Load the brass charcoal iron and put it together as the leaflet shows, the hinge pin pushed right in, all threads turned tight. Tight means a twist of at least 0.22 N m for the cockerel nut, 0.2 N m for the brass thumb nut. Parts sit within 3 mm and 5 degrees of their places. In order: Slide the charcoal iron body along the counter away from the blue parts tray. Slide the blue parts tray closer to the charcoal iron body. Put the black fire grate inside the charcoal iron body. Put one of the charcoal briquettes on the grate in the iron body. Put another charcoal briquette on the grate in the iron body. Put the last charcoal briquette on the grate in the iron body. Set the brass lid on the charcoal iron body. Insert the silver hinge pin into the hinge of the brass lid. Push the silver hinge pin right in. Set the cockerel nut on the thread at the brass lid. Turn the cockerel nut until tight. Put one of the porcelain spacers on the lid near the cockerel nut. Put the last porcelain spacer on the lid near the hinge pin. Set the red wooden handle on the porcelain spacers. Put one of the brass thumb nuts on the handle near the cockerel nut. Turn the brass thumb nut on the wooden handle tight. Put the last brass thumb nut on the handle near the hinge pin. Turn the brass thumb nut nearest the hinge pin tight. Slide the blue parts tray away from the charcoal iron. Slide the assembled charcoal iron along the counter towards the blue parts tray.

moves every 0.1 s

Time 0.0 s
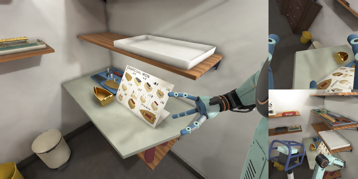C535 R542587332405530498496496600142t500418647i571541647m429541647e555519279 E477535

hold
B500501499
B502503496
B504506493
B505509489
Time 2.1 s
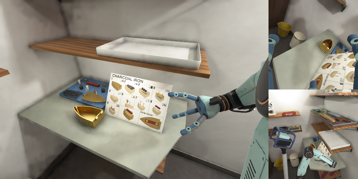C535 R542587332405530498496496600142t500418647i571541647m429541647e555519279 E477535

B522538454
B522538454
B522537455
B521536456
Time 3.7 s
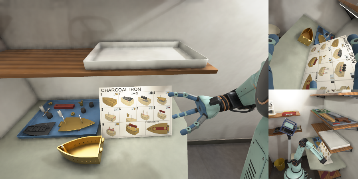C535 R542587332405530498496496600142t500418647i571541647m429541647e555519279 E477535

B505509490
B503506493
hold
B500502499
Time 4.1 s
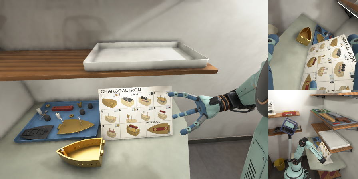C535 R542587332405530498496496600142t500418647i571541647m429541647e555519279 E477535

B501505499
B503510498
B505515497
B507520496
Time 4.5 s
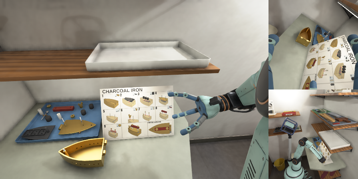C535 R542587332405530498496496600142t500418647i571541647m429541647e555519279 E477535

B508524495
B509527494
B510530494
B511532493
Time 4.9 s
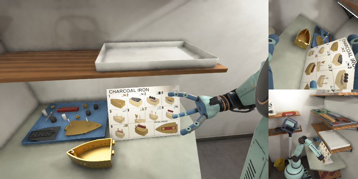C535 R542587332405530498496496600142t500418647i571541647m429541647e555519279 E477535

B512534493
B512536493
B512537492
B512536492
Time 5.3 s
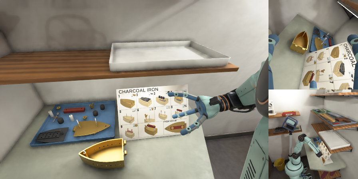C535 R542587332405530498496496600142t500418647i571541647m429541647e555519279 E477535

B512536492
B512535493
B511533493
B510531494
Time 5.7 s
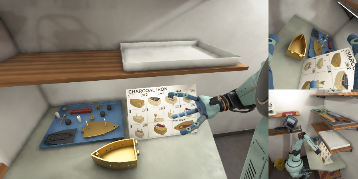C535 R542587332405530498496496600142t500418647i571541647m429541647e555519279 E477535

B509528494
B508524495
B506520496
B505515497
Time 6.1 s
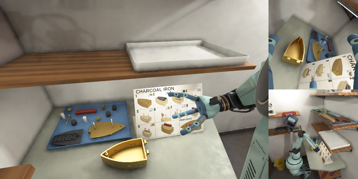C535 R542587332405531498496496600142t500418647i571541647m429541647e555519278 E477535

B504511497
B502507498
hold
hold
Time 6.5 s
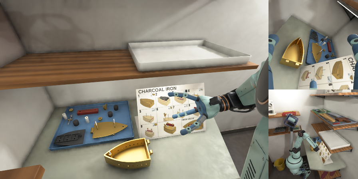C535 R542587332405531498496496600142t500418647i571541647m429541647e556519279 E477535

hold
hold
hold
hold
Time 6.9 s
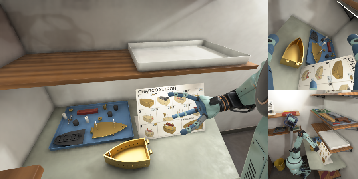C535 R542587332405530498496496600142t500418647i571541647m429541647e555519279 E477535

hold
E503504
E516524
E535554
E552579
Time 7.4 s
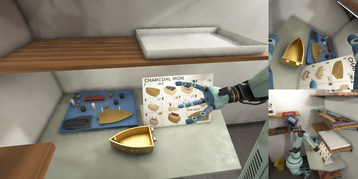C542 R550584329405530506505496600142t500418647i571541647m429541647e559516275 E482542

E557587
E547570
hold
hold
